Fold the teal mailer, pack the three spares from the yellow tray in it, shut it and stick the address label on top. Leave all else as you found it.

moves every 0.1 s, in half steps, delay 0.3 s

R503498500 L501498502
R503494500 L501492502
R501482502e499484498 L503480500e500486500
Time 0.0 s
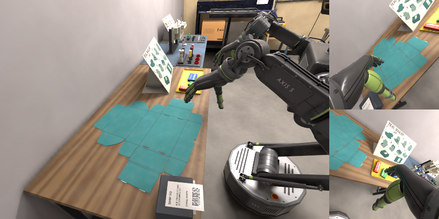C540 R580592448500600500414500551096t515488623i521606624m504606625r487607622l472604602e641552502 L533585361500600500586500448096t515512623i521394624m504394625r487393622l472396602e598566294

R501466502e499468498 L504466502e499474498
R501454502e499456498 L503454503e500458500
R504446502e500454497 L501446502e501448502
R504450502e500456497 L501450502e501454502
R503460500e499462498 L503458500e500464500
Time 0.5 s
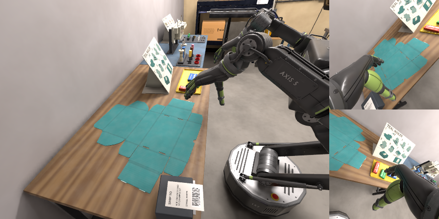C540 R580586448500600500414500551096t515488623i521606624m504606625r487607622l472604602e641548502 L533580361500600500586500448096t515512623i521394624m504394625r487393622l472396602e598562294

R503464500e497462497 L503460500e499468498
R503460500e499460498 L503460500e499466498
R503458500e499460498 L503458503e500462500
R503458500e499462498 L503458503e500462500
R503466500e497466500 L503464500e499470498
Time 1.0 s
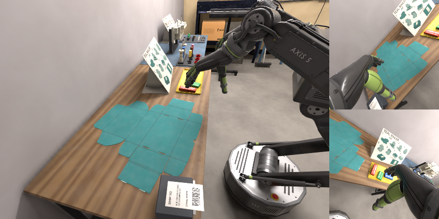C540 R580574448500600500414500551096t515488623i521606624m504606625r487607622l472604602e641536502 L533568361500600500586500448096t515512623i521394624m504394625r487393622l472396602e598550294

R503478500e496470501 L503476500e495484497
hold
hold
hold
hold
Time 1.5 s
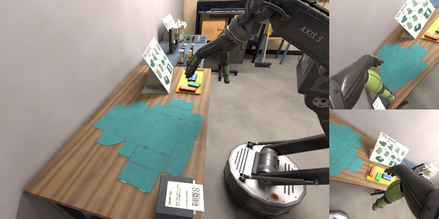C540 R580566448500600500414500551096t515488623i521606624m504606625r487607622l472604602e640526502 L533560361500600500586500448096t515512623i521394624m504394625r487393622l472396602e598541294

hold
B500502500
L503496500 B502508502
B504518504
B506529506
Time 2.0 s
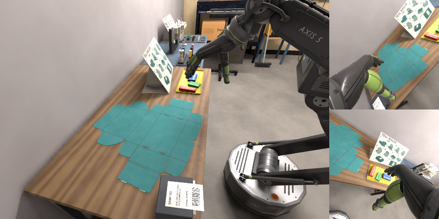C540 R580566448500600500414500551096t515488623i521606624m504606625r487607622l472604602e640526502 L533560361500600500586500448096t515512623i521394624m504394625r487393622l472396602e598541294

B508539507
R496498493 B509546509
B510550510
B510552510
B510552510
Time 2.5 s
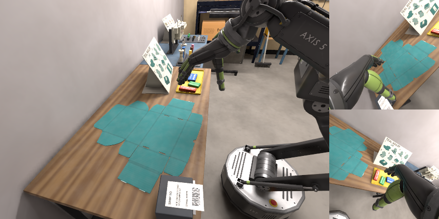C540 R569566436499600500413500550096t515488623i521606624m504606625r487607622l472604602e630526492 L524560348500600500587500450096t515512623i521394624m504394625r487393622l472396602e591541284

B509549510
B508543509
B507537507
B506528505
B504518503
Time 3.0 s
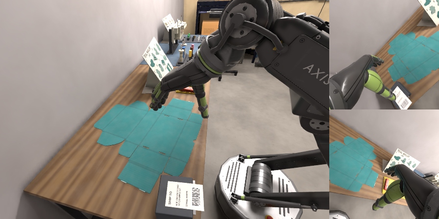C540 R548566409500600500411500546096t515488623i521606624m504606625r487607622l472604602e608526469 L507560320500600501588500453096t515512623i521394624m504394625r487393622l472396602e577541259

hold
B500501501
hold
B501502500
B501504500
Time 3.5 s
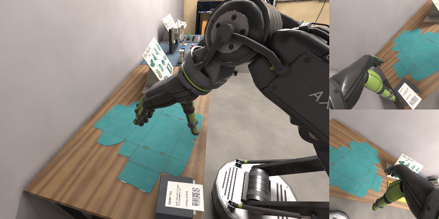C540 R541566400500600500411500545096t515488623i521606624m504606625r487607622l472604602e598526459 L501560310500600501589500455096t515512623i521394624m504394625r487393622l472396602e570540248

B501505501
B501505501
B501505501
B501506501
B501507502
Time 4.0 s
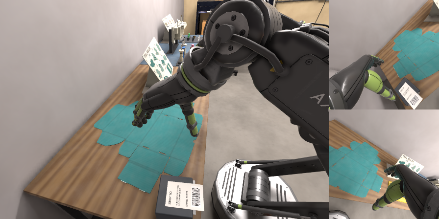C540 R540566398500600500411500545096t515488623i521606624m504606625r487607622l472604602e596526457 L500560308500600501589500455096t515512623i521394624m504394625r487393622l472396602e570541246

B502508502
B502508502
B502509501
B502510501
B502510502
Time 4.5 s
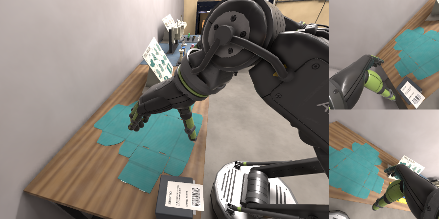C540 R538566395500600500410500544096t515488623i521606624m504606625r487607622l472604602e594526454 L498560305500600500589500455096t515512623i521394624m504394625r487393622l472396602e568541243

B502510502
B502510502
B502510502
B502510502
B502510502
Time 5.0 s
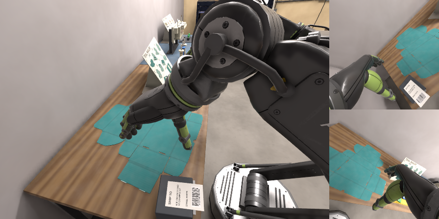C540 R534566390500600500410500544096t515488623i521606624m504606625r487607622l472604602e590526450 L495560300500600500590500456096t515512623i521394624m504394625r487393622l472396602e565541238

B502510502
B502510502
B502510502
B502510502
B502509502
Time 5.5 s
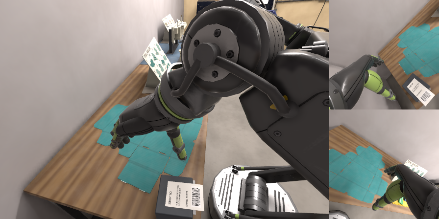C540 R530566385500600500410500543096t515488623i521606624m504606625r487607622l472604602e586526445 L492560294500600500590500457096t515512623i521394624m504394625r487393622l472396602e563541233

B502509502
B502508502
B501508501
B501507501
B501506501
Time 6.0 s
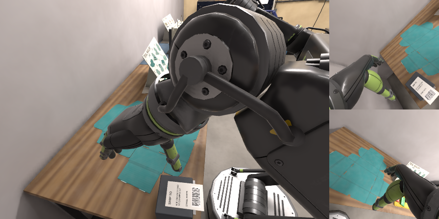C540 R527566380500600500409500542096t515488623i521606624m504606625r487607622l472604602e582526440 L489560289500600500590500457096t515512623i521394624m504394625r487393622l472396602e560541229

B501505501
B501505501
B501504501
B501503501
hold
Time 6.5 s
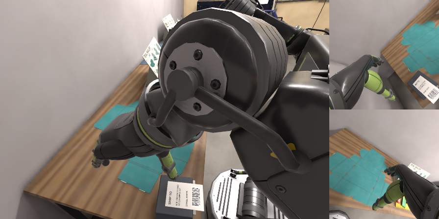C540 R525566376500600500409500542096t515488623i521606624m504606625r487607622l472604602e579526437 L487560285500600500591500458096t515512623i521394624m504394625r487393622l472396602e559541225

hold
hold
hold
hold
hold
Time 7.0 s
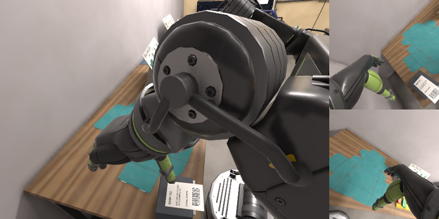C540 R524566375500600500409500542096t515488623i521606624m504606625r487607622l472604602e578526436 L487560284500600500591500458096t515512623i521394624m504394625r487393622l472396602e558541224

hold
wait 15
Li498500500m500512501r500507501l500501500
Li496500500m500543488r500533498l502518507
Li495500500m501559464r502562474l505549500
Lm502546454r502556453l507563475
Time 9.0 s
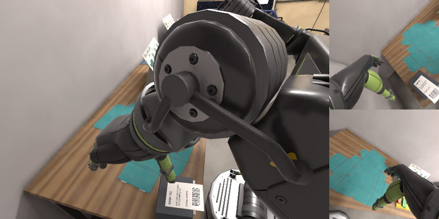C540 R524566375500600500409500542096t515488623i521606624m504606625r487607622l472604602e578526436 L487560284500600500591500458096t515512623i521394624m504394625r487393622l472396602e558541224

Li498500500m502522464r503533451l505546453
Lm501505484r502508471l503518460
Lm501502493l500501479
Lm500500495l501500496
Rm500499500 Lr500499496l501499496
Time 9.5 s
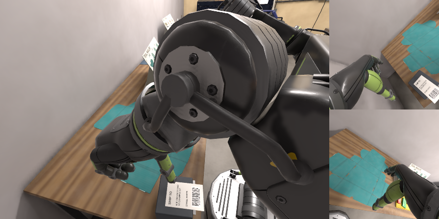C540 R524566375500600500409500542096t515488623i521606624m504606625r487607622l472604602e578526436 L487560284500600500591500458072t515512623i516396624m506455582r490459580l478461582e558541224

Ri498500500m500488501r500494501l500499500
Ri496500500m500457488r500467498l502482507 Ll500500498
Ri495500500m502442464r502438474l505451500
Ri496500500m502454454r502443453l507437475
Rm502478464r503467451l505454453
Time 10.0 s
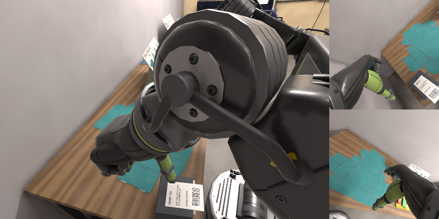C540 R524566375500600500409500542096t515488623i521606624m504604626r487606622l472604602e578526436 L487560284500600500591500458072t515512623i516395624m506456574r490460568l479461560e558541224

Rr502492471l503482460 Ll500499500
Rm500498493l500499479
Rm500500495l501500496
Rr500501495l501501496
L500502500
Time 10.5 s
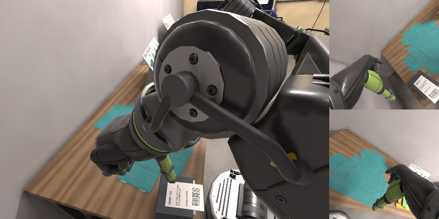C540 R524566375500600500409500542072t515488623i515605624m506544579r490540572l478538567e578526436 L487560284500600500591500458072t515512623i516395624m506456574r490459567l479461560e558541224

Rr500501497l500500498 L496508495502502499500
Rr500500499 L491516492506504498500
L485528492507508496500
L482540494508510494500
Rl500501500 L479548497508512494500
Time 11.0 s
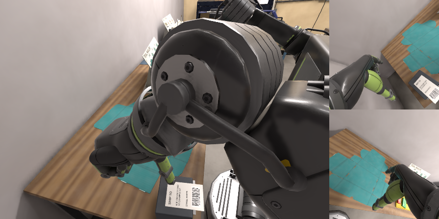C540 R524566376500600500409500542072t515488623i515605624m506544574r490540566l479539560e578526436 L486561284500600501590500457072t515512623i516395624m506456574r490459567l479461560e558543224

L475558505509516495500e475568511
L473566518510520494500e469578519
L473574533510526494500e461580531
L473580552510530494500e454578542
L475582569509534495500e450574553
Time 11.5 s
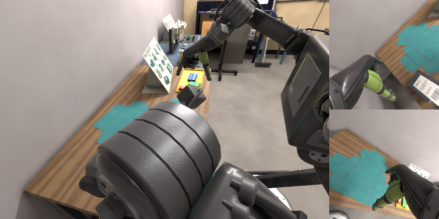C540 R524566375500600500409500542072t515488623i515605624m506544574r490540566l479539560e578526436 L480573283506599509585499448072t515512623i516395624m506456574r490459567l479461560e553558225

L479580589509538498500e446572567
L486576607507542499500e444562576
L493568621505546503500e445554586
L501558633502550506500e447544595
L510548641502552509500e449532601
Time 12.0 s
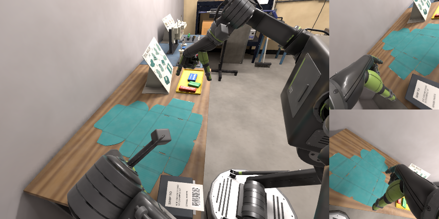C540 R524566375500600500409500542072t515488623i515605624m506544574r490540566l479539560e578526436 L473596298516598515566501425072t515512623i516395624m506456574r490459567l479461560e539579239

L517536640502550512500e455522601
L523524638500550513500e461510602
L528514629499548514500e465500598
L531508620497544515500e474494593
L533504606497540515500e480490585
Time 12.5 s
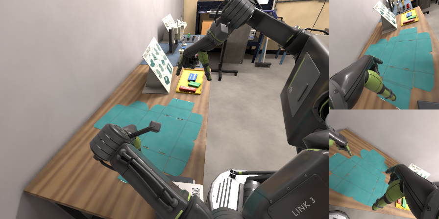C540 R524566376500600500409500542072t515488623i515605624m506544574r490540566l479539560e578526436 L473613335517598509524505403072t515512623i516395624m506456574r490459567l479461560e525590265

L532500591499536514500e486488573
L531498576498532513500e491488563
L524494559498526513500e494488552
L519494541499518508500e497490537
L514496525500510506500
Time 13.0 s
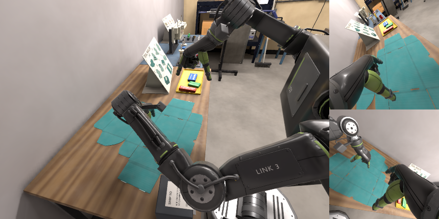C540 R524566376500600500409500542072t515488623i515605624m506544574r490540566l479539560e578526436 L480616366507600502482503402072t515512623i516395624m506456574r490459567l479461560e518588290

L508496512500504503500
hold
hold
hold
hold
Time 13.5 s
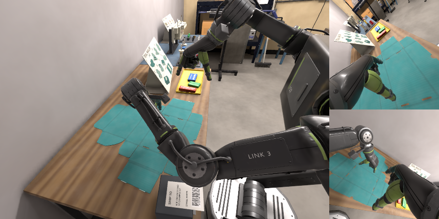C540 R524566376500600500409500542072t515488623i515605624m506544574r490540566l479539560e578526435 L484615376500600500467500406072t515512623i516395624m506456574r490459567l479461560e517586298

hold
L504496499
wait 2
R503502500t500501501i500498501 L504504502t500499500i500501500
R506522500t500512501i500484499 L508538509498504501500t500488501i499511501
R507544499501498502500i500484500 L511574517497508503500
R507554499t500514501 L511592519496508501500t500492501i500508501
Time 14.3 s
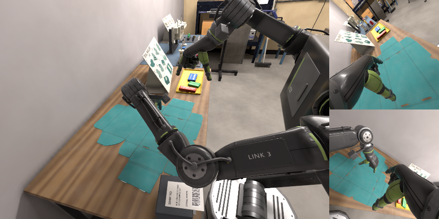C540 R524566376500600500409500542072t515488623i515605624m506544574r490540566l479539560e578526435 L484615376500600500467500406072t515512623i516395624m506456574r490459567l479461560e517586298

R509556498501498502500i500489487 L508592519497508503500i500503500
R509554498500496503500t500504498i501488484 L506578516497508503500t500498500i500503500
R509554498t500506493i501490485 L505562509t500497500i500502500
R509554498500498500500t500510486i500498493 L504544505
R509554498501498502500t501510483i500499498e494524502 L503530500
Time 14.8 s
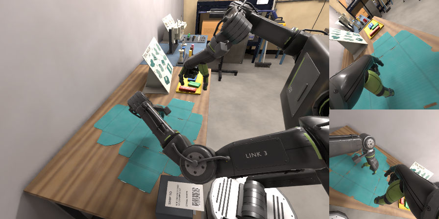C540 R525578375499600501409499541047t515503625i515586622m506544574r490540566l479539560e576531437 L486634380499600497462497408055t515501624i515406625m506456574r490459567l479461560e521592303

R509554498501498502500t500507491e494524502 L502516499
R506554498500498500500t500503504i501494499m500500499r500500499l500500499e494528505
R504556499498496501500t499498503i500500501m501500500r499500500l500499500e494530502
R506556500t499500499i500499500
R506554500501498502500t500507494i501496499m500500498r500500498l500500498
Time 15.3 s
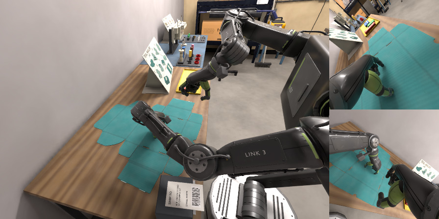C540 R527593375498600501408497538030t516515609i516577607m506544574r490540566l479539560e574539438 L486644381499600498460498408051t515499624i515408625m506456574r490459567l479461560e523595306

R507554499501498502500t501502494i500502500m500500501r501500500l501500500 L502514499494500502500
R507556499501498502500t500501500i500498500m499500500l501500499 Li499499501
R507556499500498503500t500498498i499504501m500500501l500500501
R507554499500496503500r499500501 Li498498500
R507554499l500500501e495526494
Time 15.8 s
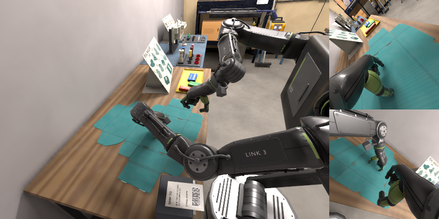C540 R528609374497600501407496536024t516519609i517572607m506544573r490540565l478539558e572548438 L486644381499600499459499409051t515499624i516408625m506456574r490459567l479461560e523595306

R506554500501498502500
R506554500i500501500
R507556499501498502500
R507554499
R506554500498498501500e499534493
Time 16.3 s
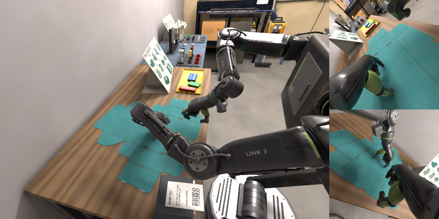C540 R529624374495600502406495534027t516517607i516576608m506544574r490540566l479539560e571557437 L486644381499600499459499409051t515499624i516408626m506456574r490459567l479461560e523595306

R504550502498498501500e499528493 Li498497500
R504542502
R503534500 L503514500
R503526500 Li498497499
R503520500
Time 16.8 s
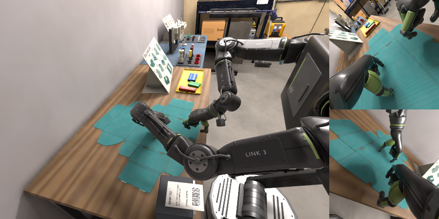C540 R530640373494600502406494532028t516517607i516577608m506544574r490540566l479539560e570567435 L486644381499600499459499409051t515499624i515408626m506456574r490459567l479461560e523595306

R501516502
R501514502e504518499
R501508502e504516499 Li498496499
hold
R501500502
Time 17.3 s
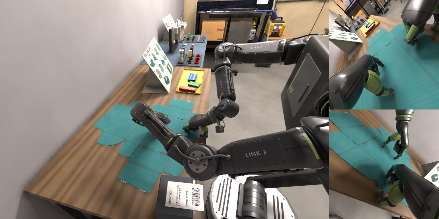C540 R530647373494600502406494532028t516517607i516577608m506544574r490540566l479539560e571572434 L486644381499600499459499409051t515499624i515408625m506456574r490459567l479461560e523595306

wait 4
R503498503 Li498496500
hold
hold
hold
Li498495499
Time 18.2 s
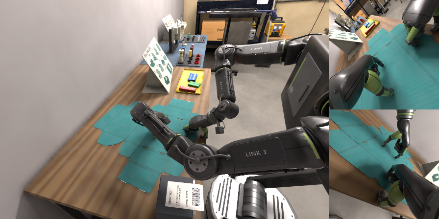C540 R530648373494600502406494532028t516517607i516577607m506544574r490540566l479539560e571574434 L486644381499600499459499409051t515499624i515408625m506456574r490459567l479461560e523595306

R501502504 L503518500
R499508508 L503526500
R496508511 L503530500
R493508511
R488508513
R477508517t500499500 L503530500
R477504517 Li499494499
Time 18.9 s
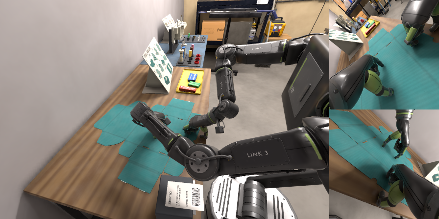C540 R530648374494600502405494532028t516517606i516576607m506544574r490540566l479539560e572574435 L486644381499600501459500409051t515499624i514408625m506456574r490459567l479461560e523596306

R488496510501500502500
R491486508505500509500
R492474506507500520500 Li500494500
R492464506510500531500t499502499e503512500
R491456508511500535500t498503499e504516499 Li501496500
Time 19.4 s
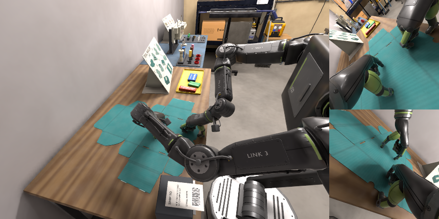C540 R527648376493600502406493532030t517515607i516577608m506544574r490540566l479539560e572573436 L486644381499600501459500409051t515499624i514408625m506456574r490459567l479461560e523596306

R487454509511502535500t498504498e498504494
R488460505511500535500t500501500e496506493 Lt500496500i502503501r500500499
R487464506513500536500e502520496 Lt500491501i502509502m500500498r500500497l500500498
R487470509511500535500e507530496 Lt500488501i502513502m500500497
R488478508508500528500e507526499 Lt500489501m500500497r500500497l501500497
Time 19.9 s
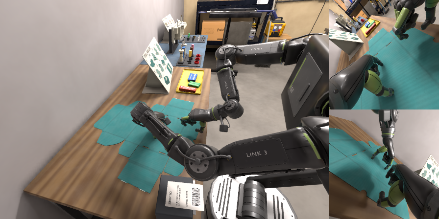C540 R524637377466593512412464530028t515518606i516577608m506544574r490540566l479539560e572574435 L486645381499600500459500409054t516499624i514404625m506456574r490459567l479461560e523596306

R494490505504500515500 L505528496t500488500i502514501m500500497r500500497
Lt500489500m500500497r500500497l501499498
Lt500491500m500500497r500500497l501500498
Lt500496500i501509501m500500497r500500497l500500498
Lt500499500i501507501m500500497l500500498
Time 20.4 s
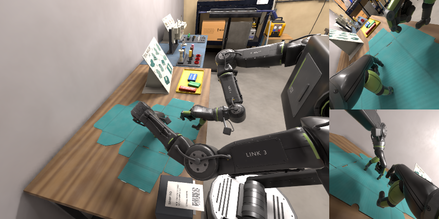C540 R521631379445582519423442527028t516517607i516577608m506544574r490540566l479539560e573580434 L486644382499600500460500409047t515494625i514407625m506456570r490459562l479460557e523596306

Lt500501500i501505501m500500497r500499498
Lt500502500i501504501m500500499l500499499
R497500500 Lt500503500m500500502r499499501l500500501
Li501503500m500500503r499500502l500500502
Lt500504500m500500504r500500503
Li501502500m500500503r500500503l500501502
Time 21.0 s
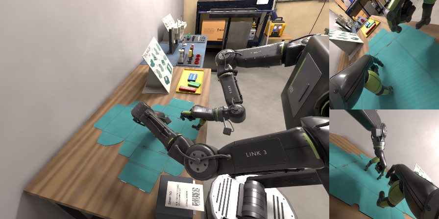C540 R521631379445582519423442527028t516517607i516577608m506544574r490540566l479539560e573580434 L486644382499600500459500409046t515493625i514407625m506456566r491459559l479460554e523596306

R502500499500500497500 Lt500504500m500500503l501501502
R509506495496500485500 L502524490t500504500r500501502
R518512493491500474500 L502520490m500500502
R520516493490500469500 L502518490t500504500r500500501l500500501
R521516490490500469500e505496509 Lr500500501
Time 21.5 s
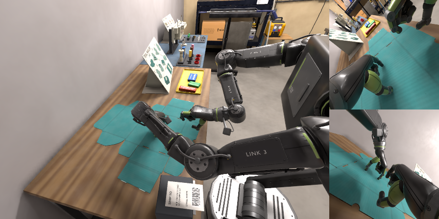C540 R521631378447583518421444527028t516517607i516577608m506544574r490540566l479539560e573580434 L486644382498600500460499409046t515493625i514407625m506456571r490459563l479461557e523596307

R521518490488500468500e504494507
R519520492488500468500e505498509
R515524496490500469500e506504508
R512526495490500469500e505504506
R507534496492500478500e504508502 Lm500500501
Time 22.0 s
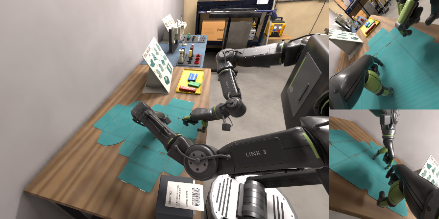C540 R527637375474596509409472531028t516517607i516577608m506544574r490540566l479539560e575579437 L486645382499600500460499409051t515497625i514405624m506456572r490460564l479461558e523596306

R506540498494500487500
R503536500498500494500 Lr500500501
R501528502
R503514500
R503508500
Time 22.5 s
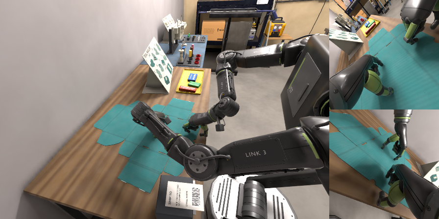C540 R530646374494600502406494532028t516517607i516577608m506544574r490540566l479539560e576582437 L486645382499600500460499409051t515497625i514405624m506456573r490460564l479461558e523596306

Rt500499500
hold
L503518495
R500508503 L503526495
R495508504t501498500 L503532495
R492508506
R491508508i500500501 L504534492
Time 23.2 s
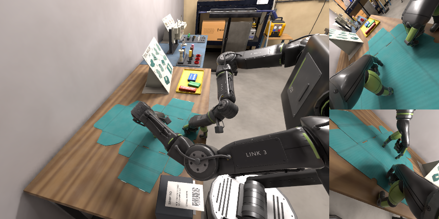C540 R530648374494600502406494532028t516518606i516577607m506544574r490540566l479539560e577584437 L486645382499600500460499409051t515497625i514405624m506456573r490460565l479461558e523596306

R481508511t501499500
R473506515 L505534490
R482500513
R489490509503502503500i499502501e496488501
R491478508506502516500t499501500e494488500
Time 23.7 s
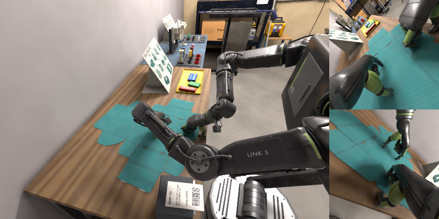C540 R527648375494600502405494532028t516517607i516576607m506544574r490540566l479539560e577583437 L486645382498600500460499408052t514498625i513406624m506456573r490460565l479461558e523596306

R491466505511500528500t498503499
R490458506511500535500i500500499
R487454509511500535500t497505497
R482454510513502536500t497506497
R476458512513502536500t497507496e490490488
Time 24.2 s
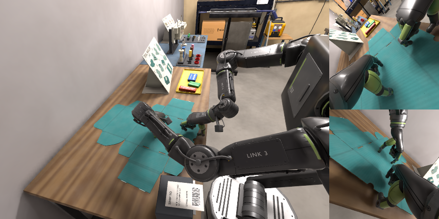C540 R526643376482598507407481531032t518513609i516577608m506544574r490540566l479539560e576582437 L486645382498600500460499408052t514498625i513406624m506456573r490460565l479461558e523596306

R479466510513500536500t499503498
R484472506511498535500t501499500e499510493
R493484504507500520500t501497501e503514497
hold
R498498501
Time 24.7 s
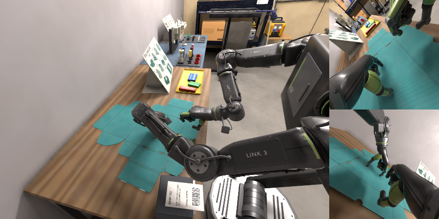C540 R521632378451585517419448528026t515520605i516577607m506544574r490540566l479539560e574580436 L486645382498600500460499408052t514498625i513406624m506456573r490460565l479461558e523596306

hold
R500500500499500498500 L505532490
R507506496495500488500 L505528490
R518512493492500475500 L505522490
R522514492490500469500
R523514493488500468500e505494512
R522516495488500468500e503492510
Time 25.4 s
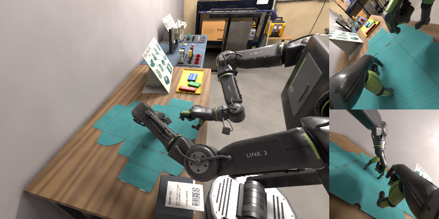C540 R521632378449584518420446528028t516517606i516577607m506544574r490540566l479539560e575582435 L486645382498600500460499408052t514498625i513405624m506456573r490460565l479461558e523596306

R519518494488500468500e505496509
R515522496488500468500e506500508
R512528495490498469500e505504503
R507534496492498478500e506510500
R506538498495500488500e504514499
